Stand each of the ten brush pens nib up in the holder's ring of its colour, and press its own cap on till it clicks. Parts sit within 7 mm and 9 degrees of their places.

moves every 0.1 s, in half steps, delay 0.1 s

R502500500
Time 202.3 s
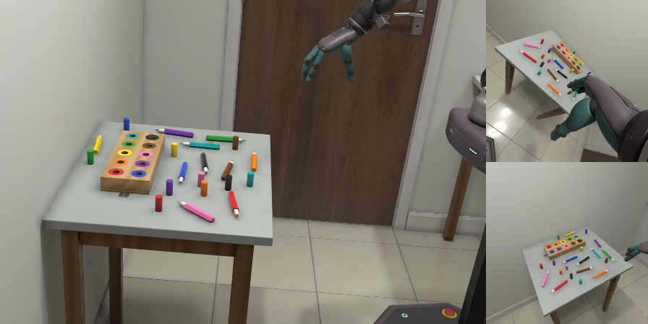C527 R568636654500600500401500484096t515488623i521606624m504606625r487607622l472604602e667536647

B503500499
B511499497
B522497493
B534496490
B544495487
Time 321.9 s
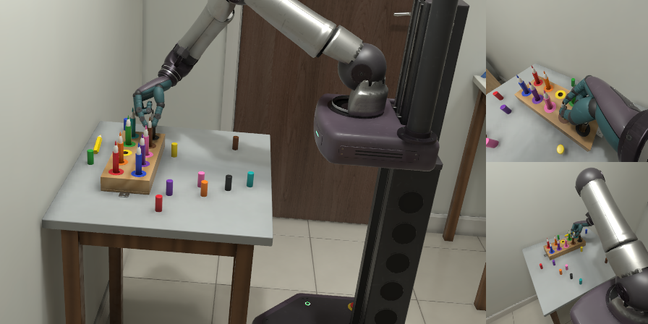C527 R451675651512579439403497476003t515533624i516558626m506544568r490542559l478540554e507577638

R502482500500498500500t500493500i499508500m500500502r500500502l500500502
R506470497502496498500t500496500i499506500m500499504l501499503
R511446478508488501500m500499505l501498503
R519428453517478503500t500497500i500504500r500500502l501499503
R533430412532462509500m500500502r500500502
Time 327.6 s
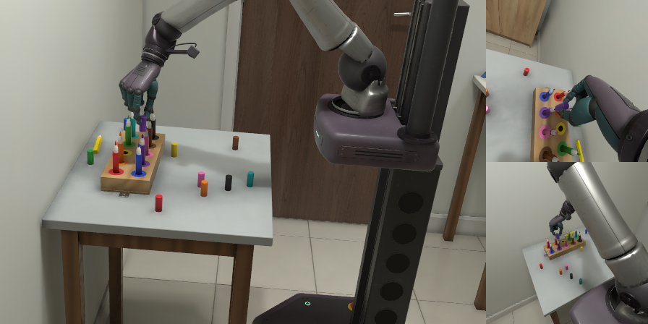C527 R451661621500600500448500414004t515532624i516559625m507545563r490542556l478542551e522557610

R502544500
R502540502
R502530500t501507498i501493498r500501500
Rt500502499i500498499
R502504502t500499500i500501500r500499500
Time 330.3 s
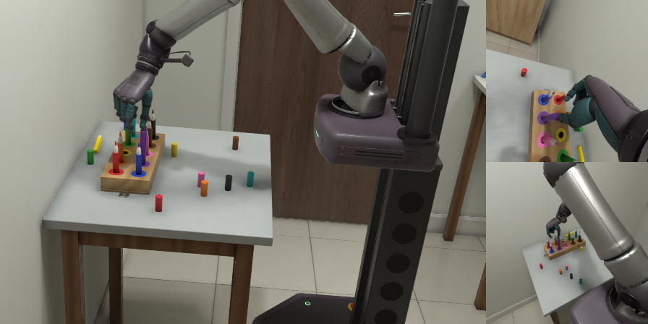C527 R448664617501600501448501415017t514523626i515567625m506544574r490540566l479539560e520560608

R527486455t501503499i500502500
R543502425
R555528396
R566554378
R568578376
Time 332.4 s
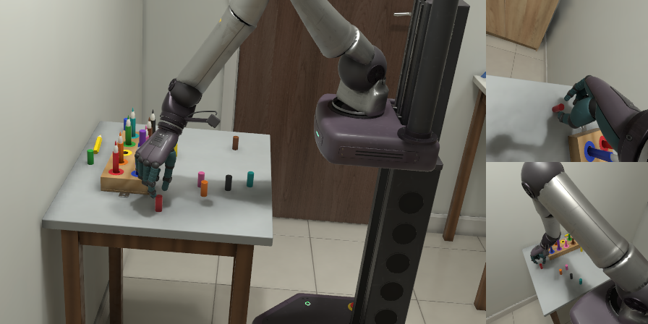C527 R467690581500600500449501414013t515528625i515567626m506544574r490540566l479539560e522564593

R502524502t500506500i500494500
Rt500506500i500495500
Rt500506500i500494500
Rt501504498i501496498
Rt501508497i501492497m500500497r500500497l500500498
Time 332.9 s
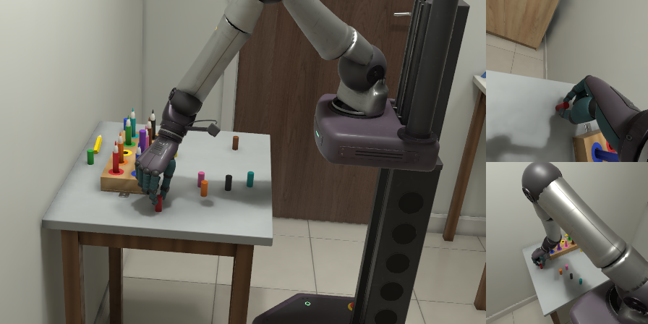C527 R467693581500600500449500414004t515533625i515562626m506544574r490540566l479539560e520566593

R500500502t501509496i501491496
R500492502t501510497m500500497l501500497
R499478504i501491498m500500497r500500497
R490450512m500500497r500500497l501500498
R475422524
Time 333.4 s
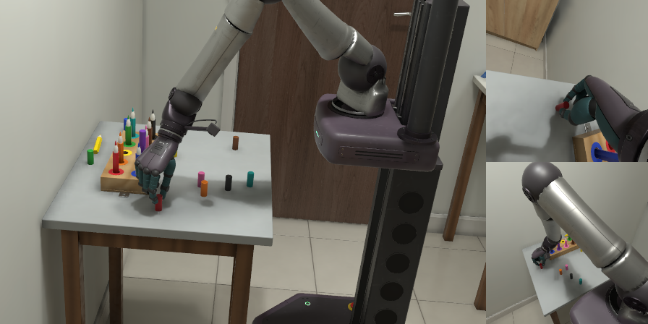C527 R467693581500600500449500414003t515534624i515561625m506544571r490540563l479539557e521566593

R449396546m500500497r500500497l500500498e527460518
R426382568
R408376585m500500497r500500497l500500498
R399380593
R399396593m500500497r500501498l500501498
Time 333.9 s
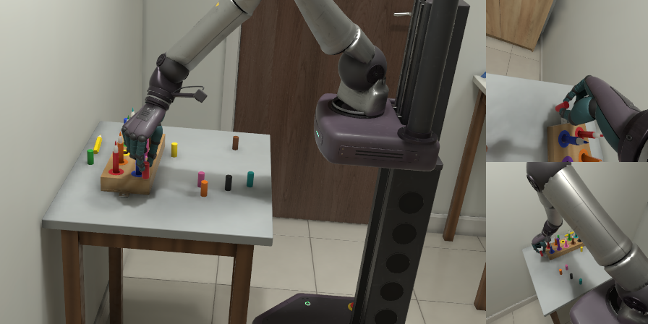C527 R456674591499600500449499414004t515534624i515561626m506544567r491540559l479540554e525559597

R406420587
R428452570
R453480550m500501498r499501499l500501499
R476502526
R490512512
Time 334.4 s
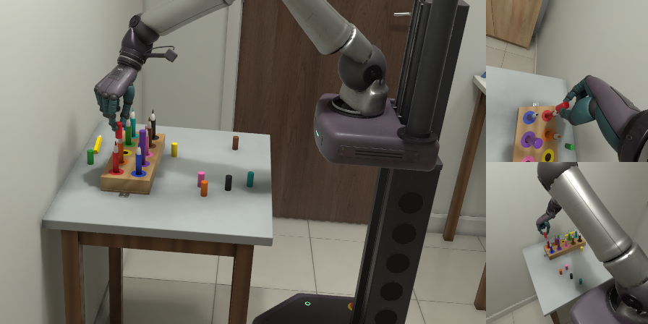C527 R438659607500600500449500414004t515534624i515561626m506545564r490541557l479541552e519562605

R497512505t501509498r500501499
hold
hold
hold
hold
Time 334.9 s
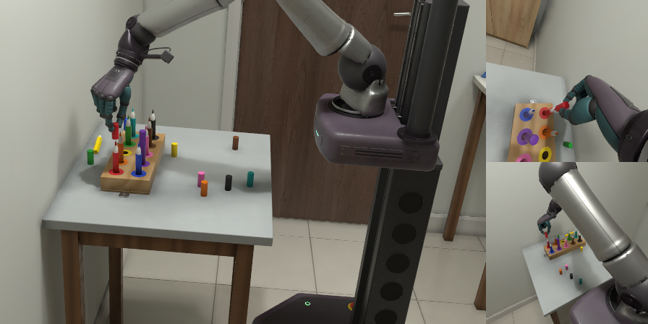C527 R437661608500600500449500414004t515534625i515561626m507546563r490542556l478541551e518563605

hold
R503512504496500501500
R505526503492500503500
R505540505
R503544504
R503538504
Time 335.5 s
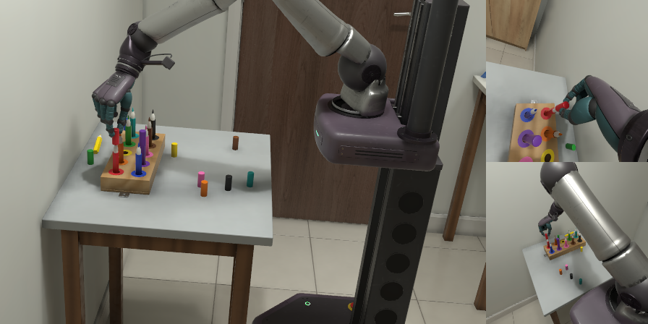C527 R437665608499600497449497414004t515534625i515561626m507546563r490542556l478541551e516565606

R502530502t501507498i501493498r500501500
Rt500502499i500498499r500501500
R502502502t500499500i500501500r500499500
R502488502t500497500i500503500r500499500
R500478500t500495500i499505500
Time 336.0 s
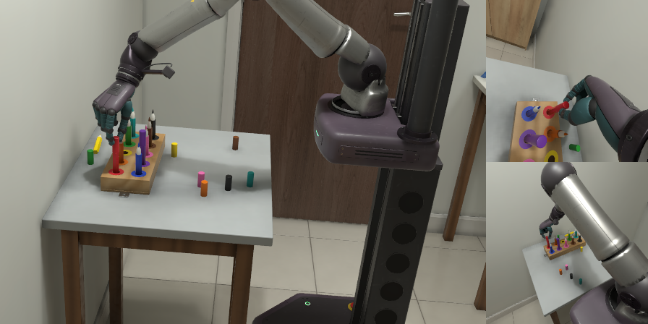C527 R437670608498600497449496414006t515532625i515562626m507546563r490542556l478541551e514567607

R497466494t500493500i499506500m500498504r500499504l500499501
R494462487t500496500i499503500m500499504l500498505
R488472478i500501500m500500506r500499507l500499504
R488490474m500500503r500499505l500499503
R491506479m500498505r500500504l500500502
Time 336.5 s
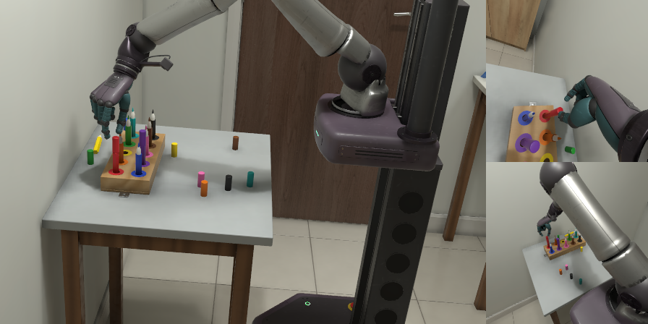C527 R435664605498600497449496414014t514527625i515567626m507544568r490540563l478540556e516566605

R496516490m500498504r500500502
R500520498m500499504r500500502l501500502
R502520502
R502520502l500500502
Rt500499500m500501501l500500502
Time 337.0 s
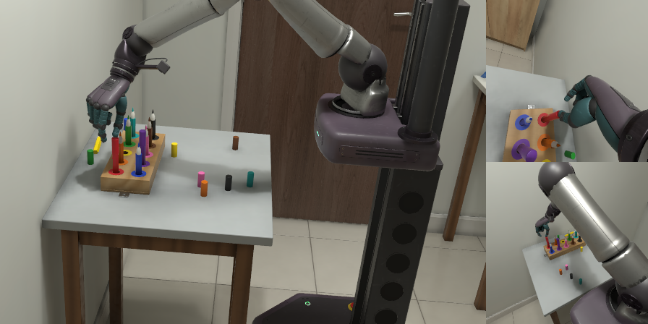C527 R434665603498600497449497414011t515529624i515567626m507542573r490540566l479539558e515567605

hold
Rt499497501m499501501
hold
Rt498495502
R502510502
R503500504502500498500t497494502
R503496504
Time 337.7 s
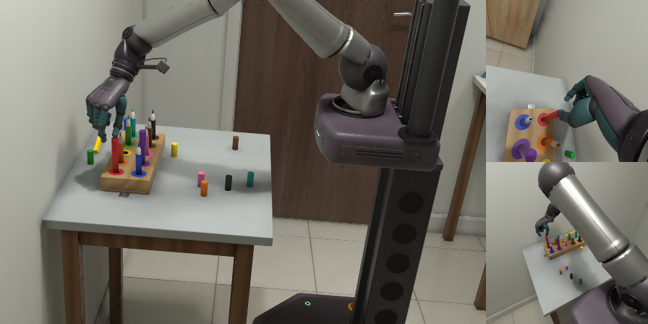C527 R434665603499600498448497414012t515528624i515567626m506543574r490540566l479539560e515567604

R503496504t498495501
R513496506
R530496510t499499500
R561496515t500498499i500501499
R594498522502500500500t501501499
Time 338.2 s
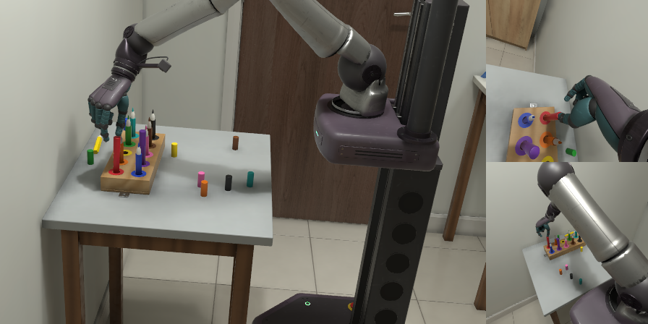C527 R438665604500600498448498414016t514524625i515567626m506543574r490540566l479539560e517565604

R626506527i500501500
R645516532t501502500
R653534533502500498500
R655552533502500498500
R653570533
